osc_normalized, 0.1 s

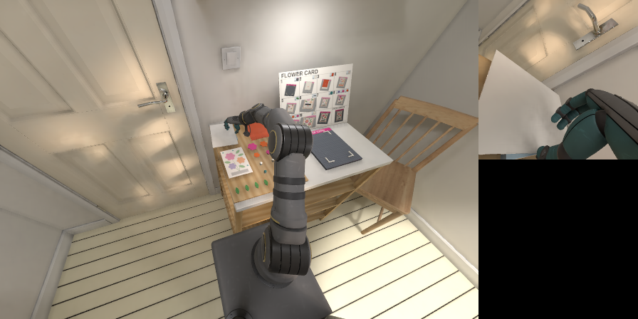R 647 -28 41, 30 4 -95, 66 72 24, 35, tips 12 13 104, 18 61 105, 4 60 105. Base. Head -18 50. Camera 13 135 579, 61 -20 -77, -31 -95 0

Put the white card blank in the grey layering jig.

[-0.012, 0.045, 0.020, -0.079, 0.037, 0.055, 0.25, 0.000, 0.000, 0.000, 0.000, -0.010, 0.000, 0.000, -0.011, 0.000, 0.000, 0.000, 0.000, 0.000, 0.000]
